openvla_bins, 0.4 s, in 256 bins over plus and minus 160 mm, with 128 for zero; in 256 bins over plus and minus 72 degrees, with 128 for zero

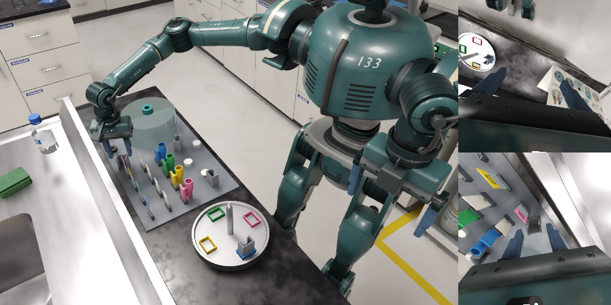R -336 1 1087, 4 74 67, -99 11 -7, 47. L 261 91 590, 3 74 67, 68 48 -55, 110. Base. Camera 797, -3 -74 -67

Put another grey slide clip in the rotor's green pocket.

128 139 138 128 128 128 109 128 128 128 128 128 128 255 128 128 128
